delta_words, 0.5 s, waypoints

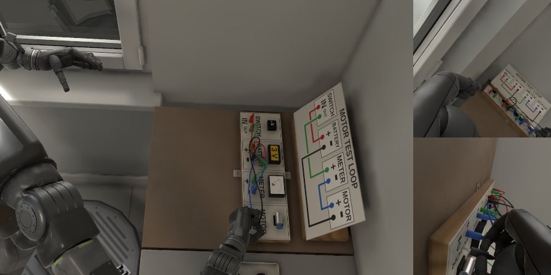R 213 1143 407, 81 50 30, -33 -3 94, 1, tips 17 34 106, 19 55 108, 7 45 62, -10 43 56, -22 42 51. L -297 1012 783, 72 15 -67, -69 6 -72, 96, tips 15 12 123, 21 -106 124, 4 -106 125, -13 -107 122, -28 -104 102. Base. Camera 1202, 5 86 50, 100 -6 0

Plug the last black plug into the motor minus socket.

R right 2 down 6 away 2 tipaway 1 close 1t501507497i502493496m500500500r500500500l501499500 L right 0 tipaway 0
